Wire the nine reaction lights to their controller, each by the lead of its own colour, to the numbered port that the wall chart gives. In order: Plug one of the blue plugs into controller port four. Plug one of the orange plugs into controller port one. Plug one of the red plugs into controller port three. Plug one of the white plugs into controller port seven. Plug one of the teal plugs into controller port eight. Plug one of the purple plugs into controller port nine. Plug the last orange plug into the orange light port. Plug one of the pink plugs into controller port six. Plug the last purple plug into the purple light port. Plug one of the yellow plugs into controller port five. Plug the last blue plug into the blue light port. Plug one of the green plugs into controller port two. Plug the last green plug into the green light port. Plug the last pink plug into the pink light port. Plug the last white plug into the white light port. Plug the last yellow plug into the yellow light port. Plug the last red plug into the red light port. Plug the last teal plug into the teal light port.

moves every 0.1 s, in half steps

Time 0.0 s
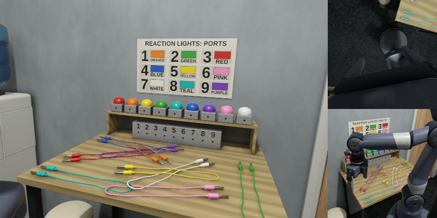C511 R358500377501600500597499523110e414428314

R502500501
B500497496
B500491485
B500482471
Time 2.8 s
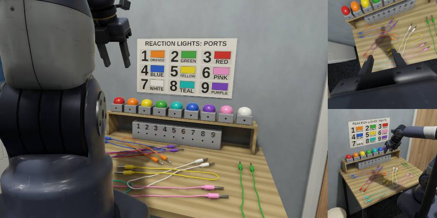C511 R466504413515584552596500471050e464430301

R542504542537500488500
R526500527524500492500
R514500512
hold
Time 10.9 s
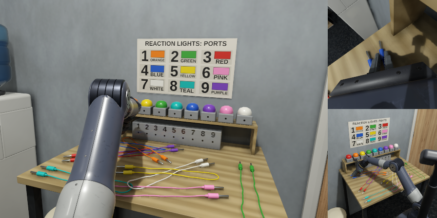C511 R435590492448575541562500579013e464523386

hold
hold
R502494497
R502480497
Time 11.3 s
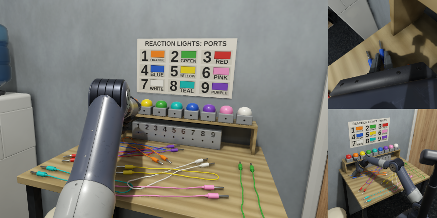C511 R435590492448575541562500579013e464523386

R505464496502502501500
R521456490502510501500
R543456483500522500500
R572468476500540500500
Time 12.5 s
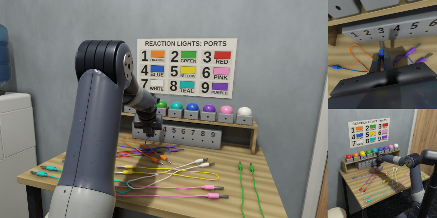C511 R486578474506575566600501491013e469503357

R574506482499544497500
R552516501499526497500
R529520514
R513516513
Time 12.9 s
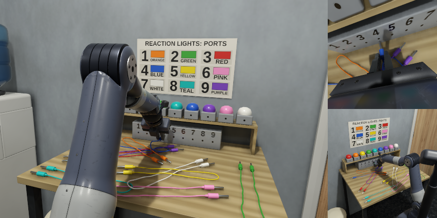C511 R498582474520575564596500471013e471504359

R502504504500500500500
hold
hold
hold
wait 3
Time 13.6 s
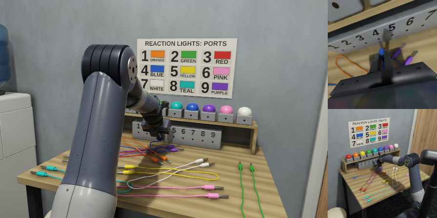C511 R498582474520575564596500471013e471504360

R499502502
R499504502
R501504503
R502500504
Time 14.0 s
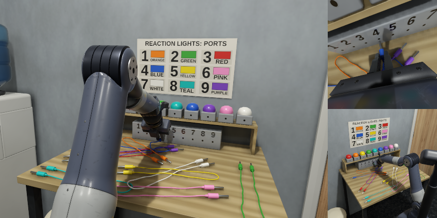C511 R498583475520575564596500471013e471505361

R503498509
R506498513
R507498522
R509498526
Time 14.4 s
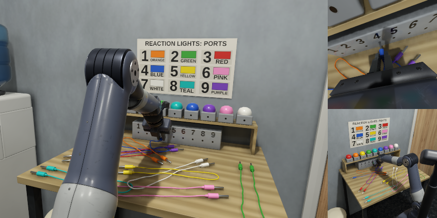C511 R498583478520575563596500471013e471506364

R510498528
R511498531
R508498527
R508498527
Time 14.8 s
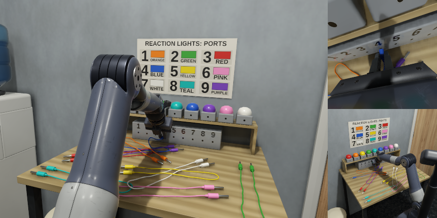C511 R500583483520576562596500470013e473509368

hold
hold
R501496506
R498498499
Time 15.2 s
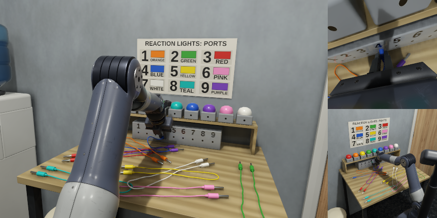C511 R501583484520576562596500470013e473509369

R498498496
hold
hold
R499496497500498500513
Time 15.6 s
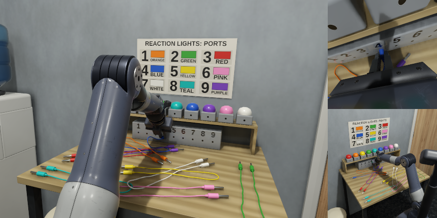C511 R500583484520575563596500470013e473509368

hold
R499498497
hold
R499496497
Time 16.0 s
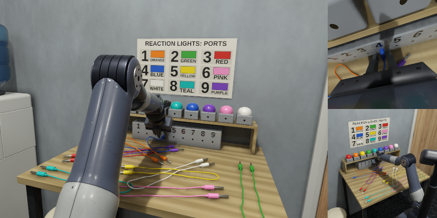C511 R500583484519575563596500471026e473509368

R499486487
R495474475502502501500
R494468455502510501500
R494468443500520500503
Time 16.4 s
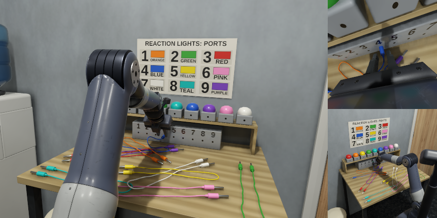C511 R499579478521575563595500468026e471505362

R500480450498538499500
R507494464498556499500
R510500471500564500500
R511502469500564500500
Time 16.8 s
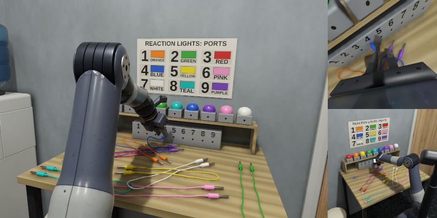C511 R500576470542575551577500436029e467504359

R510504463500564500500
R509508461500564500500
R508508460500564500500
R506508458500564500500
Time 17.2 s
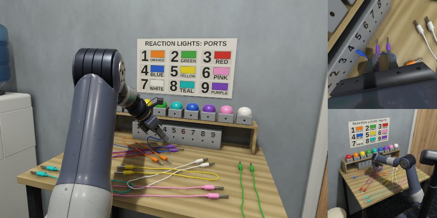C511 R502578462561575526539500408029e464507365

R504506457498564499500
R503508459498564499500
R501508460500562500500
R502508458500562500500
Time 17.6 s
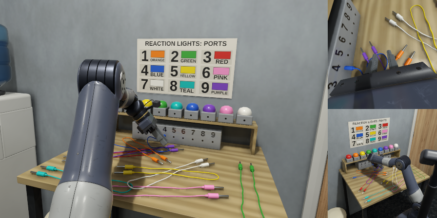C511 R502579453567574494492500400029e463512374

R500506457499562502500
R499508458499564502500
R498506460500562500500
R497506462498558499500
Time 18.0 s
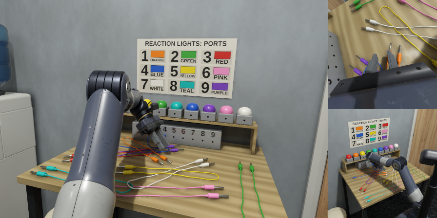C511 R502581444557575465447500415029e465519381

R497504472498544499500
R498502482500528500500
R499500490500514500500
hold
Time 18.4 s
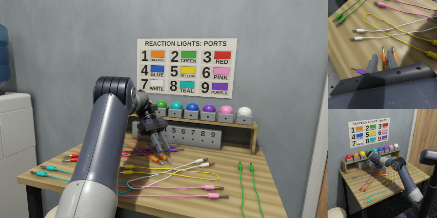C511 R502582440547574452428500430029e468522384

hold
hold
R501502498500494500494
R503508499500488500500
R500512500
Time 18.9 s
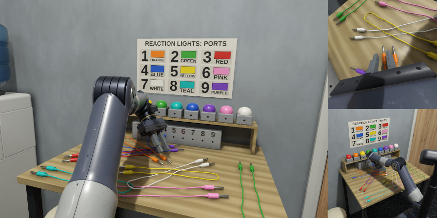C511 R502583440549574454431500427023e467521384

R499516502502496501500
R499520502
R498520499
R498520499
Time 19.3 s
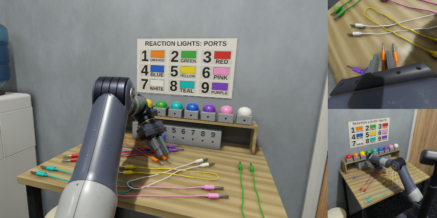C511 R501587440549574455433500426023e467522385

R501516498500500500477
R501510498
hold
hold
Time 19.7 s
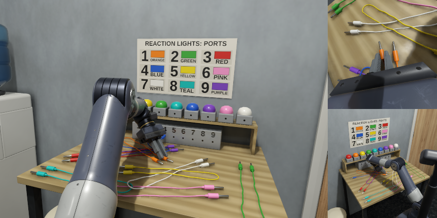C511 R501590441549574455433500426013e467522385

R501496498
R501482498
R497466501500498500500
R488456507500490500500
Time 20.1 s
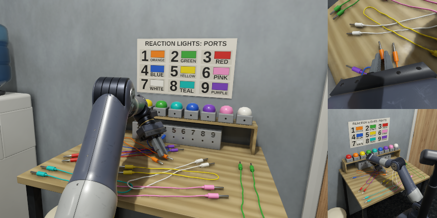C511 R501587441549574455433500426013e467522385

R480456516500478500500
R481470521500460500500
R482486524500444500500
R477490528502436501500
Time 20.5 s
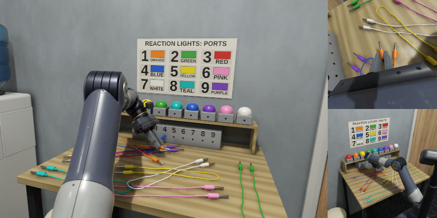C511 R498580445558574466451499413013e462517380

R469492532502436501500
R465494534503438499500
R465494534502438501500
R465492534502438501500
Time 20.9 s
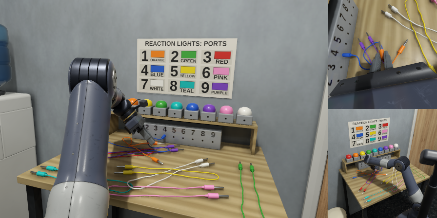C511 R490579452567574498498499400013e458510371

R462494535500438500500
R461494534500438500500
R459494533502438501500
R459494533502438501500
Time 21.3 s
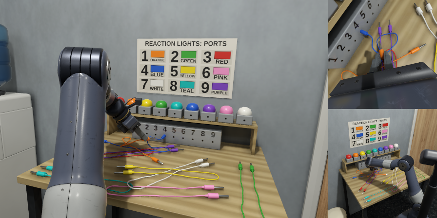C511 R482578460560574529544499410013e457505362

R459494533502438501500
R456492533502436501500
R457492532499436502500
R463496526499438502500
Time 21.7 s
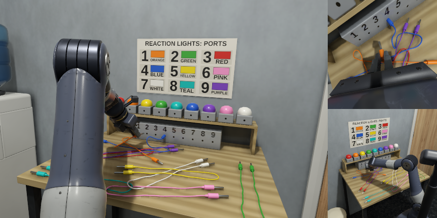C511 R471577469537575555584499445013e458502357

R470500528502442501500
R479512546502464501500
R488528564500486500500
R497530558
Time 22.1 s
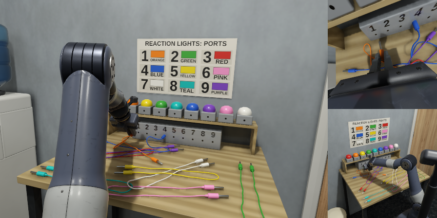C511 R466580479520575563596500471013e459505362

R503520538
R505508518
hold
hold
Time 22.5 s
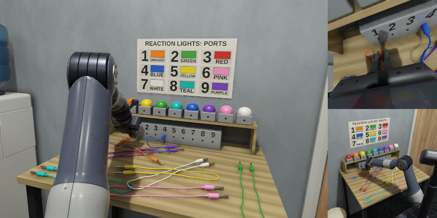C511 R466583484520575563596500471013e459508367

hold
hold
R503498502503500499500
R504498508
R504498512503500499500
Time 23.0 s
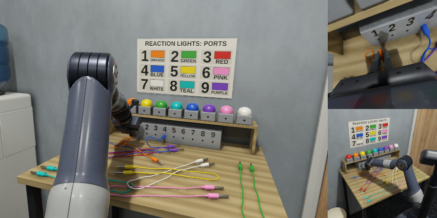C511 R466583485520574564596500471013e460508368

R506498516
R507498522
R509498526
R510498528
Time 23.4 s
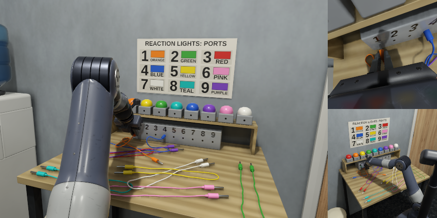C511 R468583490520574565596500471013e460511371

R511498531
R508498527
R509498523
R504498515
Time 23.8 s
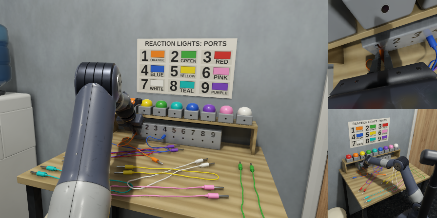C511 R469583494520574564595499470013e460513375

R505498511
R502498504
R501498498
R501498496
